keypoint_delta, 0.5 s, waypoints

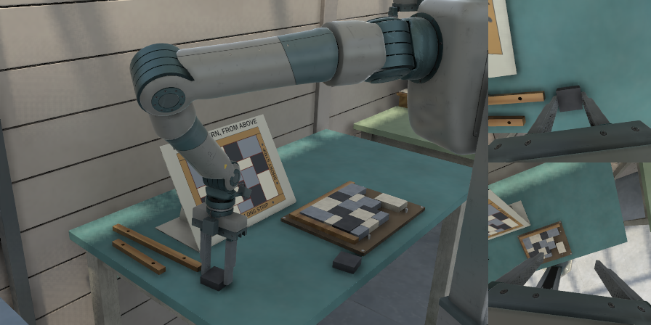R 495 269 1553, 0 100 0, 94 0 35, 128. L -59 726 1066, -5 100 -7, 83 0 -56, 57. Base. Camera 1628, 0 38 93, 100 -1 0

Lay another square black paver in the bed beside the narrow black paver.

R500500500 L513448512491500505508500494 B500500500
